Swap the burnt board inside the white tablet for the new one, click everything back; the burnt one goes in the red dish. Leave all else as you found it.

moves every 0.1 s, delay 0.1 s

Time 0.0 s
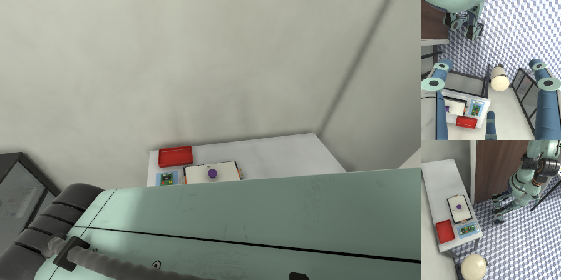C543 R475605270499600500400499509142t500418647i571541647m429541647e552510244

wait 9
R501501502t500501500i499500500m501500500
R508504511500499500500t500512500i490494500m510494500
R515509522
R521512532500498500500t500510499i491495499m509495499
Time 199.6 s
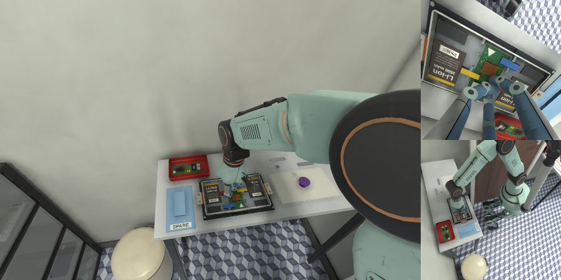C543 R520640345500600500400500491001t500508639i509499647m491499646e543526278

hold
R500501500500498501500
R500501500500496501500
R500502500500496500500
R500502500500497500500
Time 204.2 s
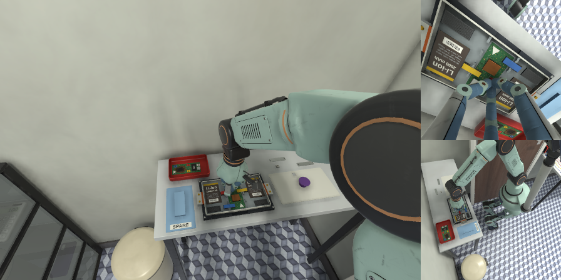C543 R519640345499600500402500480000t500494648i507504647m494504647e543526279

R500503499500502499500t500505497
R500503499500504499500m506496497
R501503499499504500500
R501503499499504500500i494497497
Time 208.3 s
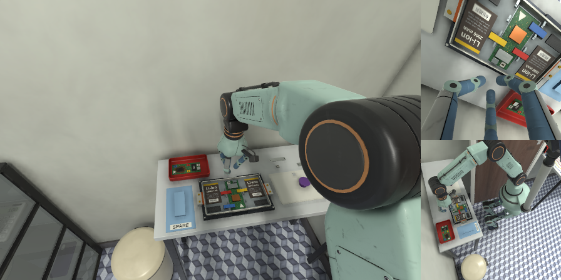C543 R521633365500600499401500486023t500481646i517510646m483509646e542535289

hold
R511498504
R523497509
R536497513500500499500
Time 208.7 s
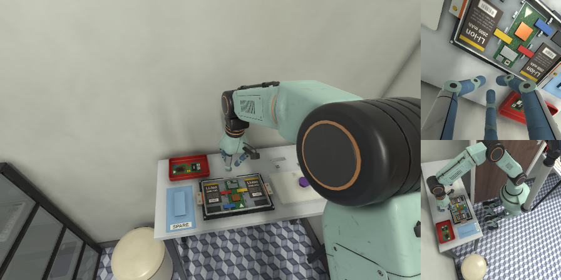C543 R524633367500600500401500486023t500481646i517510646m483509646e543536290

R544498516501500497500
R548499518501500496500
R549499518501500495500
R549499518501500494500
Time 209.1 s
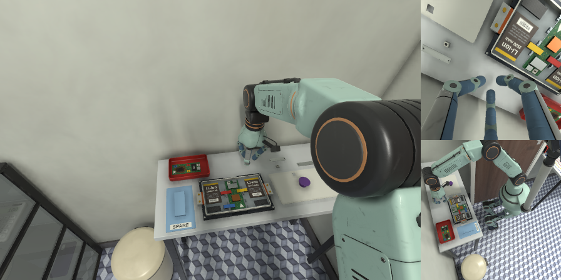C543 R542632373503600500401503486023t500481646i517510646m483509646e549538293

R549499518501500493500
R547499518501500493500
R545499518502500494500
R540500515501500495500
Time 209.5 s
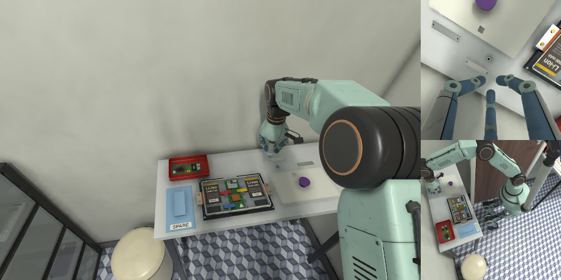C543 R564631381512599501402512486023t500481646i517510646m483509646e555543297

R530500511
R516500506
R505500502501500499500
hold
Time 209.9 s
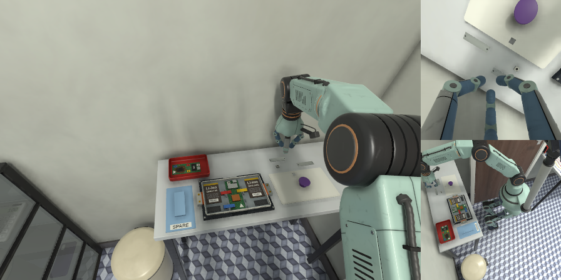C543 R577631386516599502402516486023t500481646i517510646m483509646e559548301

hold
R511500496
R525500493
R538499490
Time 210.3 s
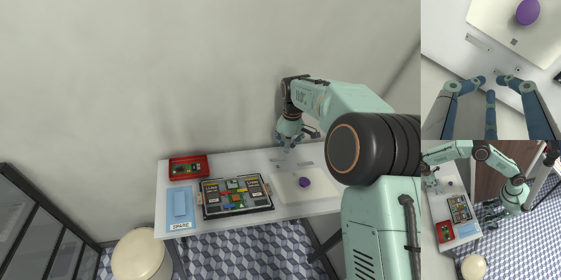C543 R579631385517598503403518486023t500481646i517510646m483509646e560547300

R544500488500499500500
R540500489
R530500492
R517500495
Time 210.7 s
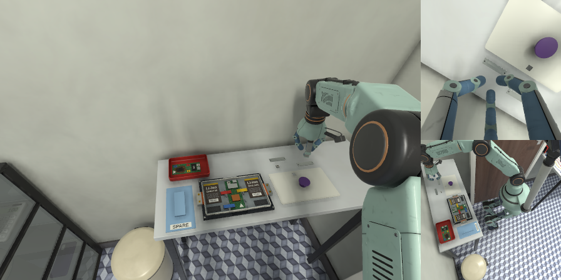C543 R596631381517598503403517485023t500481646i517510646m483509646e567545298

hold
hold
hold
R502514498500499500500
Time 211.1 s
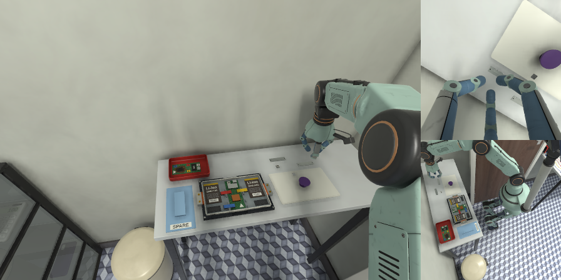C543 R601631379517598503403517485023t500481646i517510646m483509646e569545297

R504528496500497500500
R504530496
R502524498
R500514499
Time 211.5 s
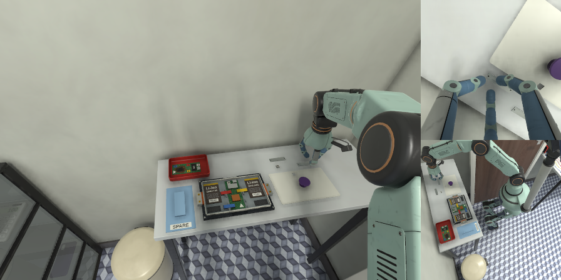C543 R602640378517598503403517483023t500481646i517510646m483509646e570547298

hold
hold
Ri500501501m500501501
Rt500505500i497499501m503499501
hold
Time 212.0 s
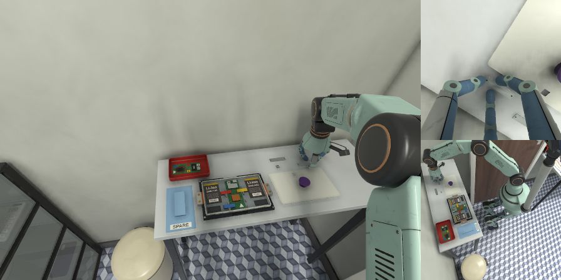C543 R602643378517598504403518483022t500481646i516509646m483509646e570547299

Rt500505500i496498500m504499500
Rt500505500i496498500m505498500
Rt500504500i496498500
Rt500505500i496498500m504498500
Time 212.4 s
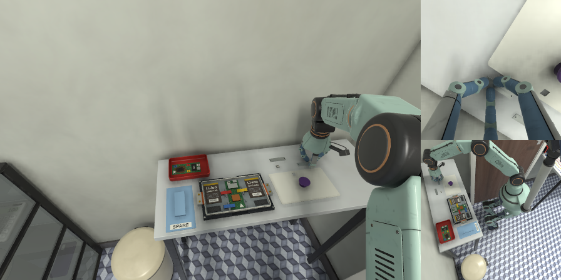C543 R602643378517598503403517483010t500488646i512506646m488506646e570547299

Rt500505500i496498500m504498500
Rt500505500i495498500m505498500
Rt500505500i494498500m506498500
Rt500501500i497500499m503500499
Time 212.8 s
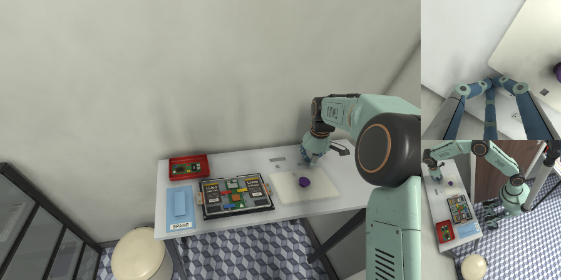C543 R602643378517598504403517483004t500494647i511505648m489505648e570547299

Rt500502498i493498496m507497496
R501501500t500505496i489495493m511495493
R500496500
R496484498t500502499i493498496m507498496
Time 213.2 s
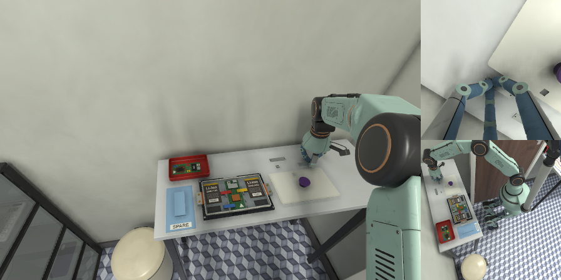C543 R602643378517598503403517483002t500495645i511504647m490503647e570547299

R488474495t500501500i493499497m507499497
R472478488500500499500
R458488481500501498500
R451495479500501498500
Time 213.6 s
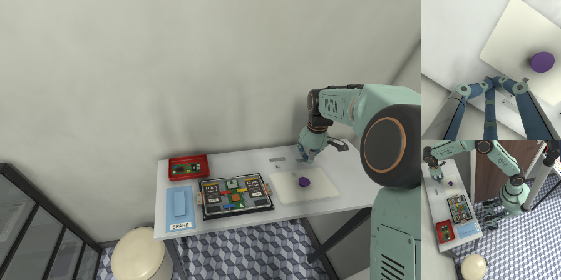C543 R593634374518598504403518483002t500495646i511504647m490504647e566541294

R449499478
R450500478500501499500
R451500479500501498500
R450500479500501498500
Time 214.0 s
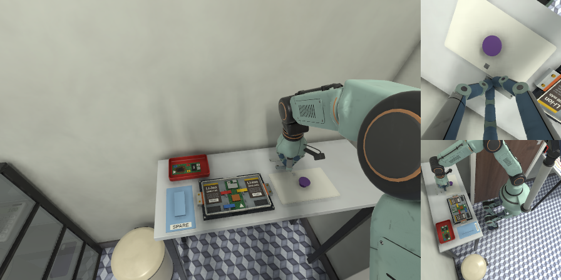C543 R571634365521598504404521484002t500495646i511504647m490504647e557532287

R450500478
R450500478499500499500
R451500478500501498500
R452500479
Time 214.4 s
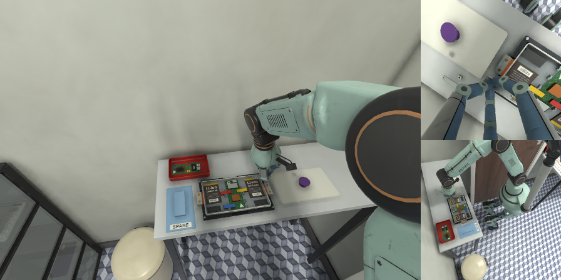C543 R549634356524597504404524485002t500495646i511504647m490504647e549528281

R452499479500500499500
R458500482
R469501486
R483500493
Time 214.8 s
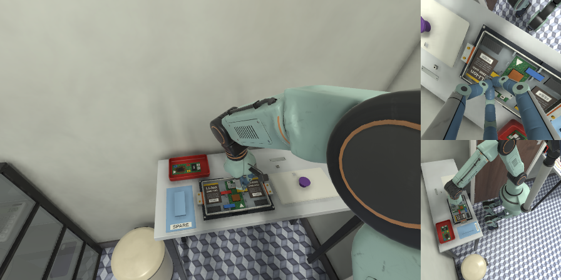C543 R530634347526596504405526486002t500495646i511504647m490504647e542526277

R495500498
hold
hold
hold
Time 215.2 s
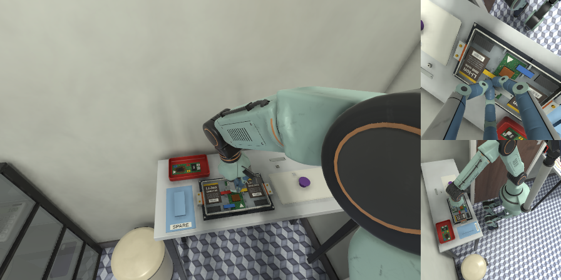C543 R527634346525597504404526486002t500495646i511504647m490504647e540526277

R500500500500501500500
hold
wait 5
R500501500
R500507500
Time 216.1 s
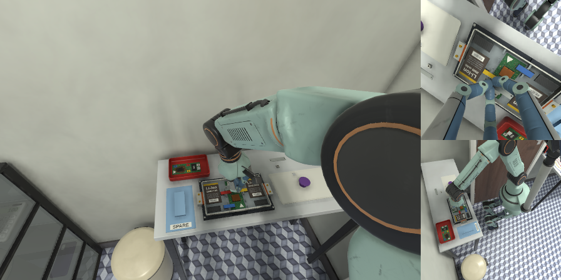C543 R527634346525597504404526487002t500495646i511504647m490504647e540526277

R500513500
R500514500
R500510499
R500506499
